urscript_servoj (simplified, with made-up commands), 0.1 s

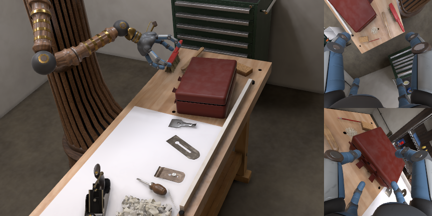R joints 66 55 -111 129 8 -61 144, 671 -106 220, 75 29 -59, 36 -93 0, 134, tips 0 -77 179, 77 0 179, 0 77 179, -77 0 178. L joints -35 107 88 75 -105 -96 -24, 796 266 539, 0 -1 -100, -95 -30 0, 195, tips 0 110 179, 110 0 179, 0 -110 179, -110 0 179. Torso joints 537. Camera 1497 -1628 1215, -41 68 -61, 89 45 -9
right: servoj([1.1565, 0.9570, -1.9457, 2.2433, 0.1469, -1.0617, 2.5171])
right: rq_move(80)
right: set_thumb([0.000, -0.077, 0.179])
right: set_index([0.077, 0.000, 0.179])
right: set_middle([0.000, 0.077, 0.179])
right: set_ring([-0.077, 0.000, 0.178])
left: servoj([-0.6066, 1.8721, 1.5371, 1.3088, -1.8373, -1.6816, -0.4156])
left: rq_move(0)
left: set_thumb([0.000, 0.110, 0.179])
left: set_index([0.110, 0.000, 0.179])
left: set_middle([0.000, -0.110, 0.179])
left: set_ring([-0.110, 0.000, 0.179])
set_torso([0.537])

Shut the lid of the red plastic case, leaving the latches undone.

right: servoj([1.1607, 0.9787, -1.9326, 2.3004, 0.1895, -1.1204, 2.5173])
right: set_index([0.078, 0.000, 0.179])
left: servoj([-0.6071, 1.8714, 1.5375, 1.3100, -1.8365, -1.6804, -0.4160])
